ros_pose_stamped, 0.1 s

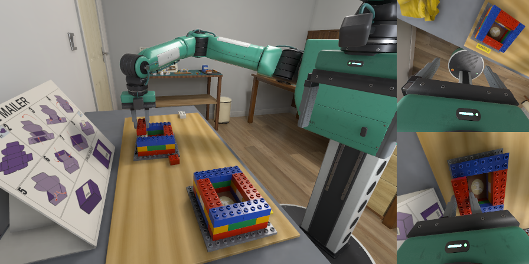R 628 -418 101, -2 -7 -100, -95 31 0, 30. L 455 133 259, 0 0 -100, 0 -100 0, 110. Base. Camera 799 264 389, -47 -77 -42, -86 51 3
right_pose: {position: {x: 0.6282, y: -0.4180, z: 0.1007}, orientation: {x: 0.585, y: -0.810, z: 0.021, w: 0.028}}
right_gripper: {position: 0.0303}
left_pose: {position: {x: 0.4545, y: 0.1331, z: 0.2592}, orientation: {x: -1.000, y: 0.000, z: 0.001, w: 0.001}}
left_gripper: {position: 0.1100}
base: {forward: 0.0000, left: 0.0000, turn_left: 0.000}

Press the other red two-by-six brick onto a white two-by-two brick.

right_pose: {position: {x: 0.6280, y: -0.4159, z: 0.1006}, orientation: {x: 0.585, y: -0.810, z: 0.020, w: 0.028}}
right_gripper: {position: 0.0000}
left_pose: {position: {x: 0.4545, y: 0.1329, z: 0.2593}, orientation: {x: -1.000, y: 0.000, z: 0.001, w: 0.001}}
base: {forward: 0.0001, left: 0.0000, turn_left: 0.001}
